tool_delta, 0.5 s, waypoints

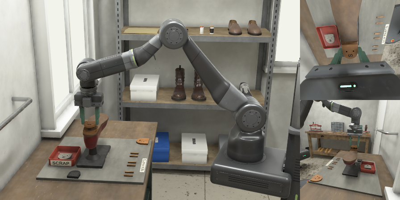R -245 616 1537, 0 100 0, 100 0 -9, 48. Camera 817, 0 32 95, 100 0 0

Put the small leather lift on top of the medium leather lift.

R499500512500500500488
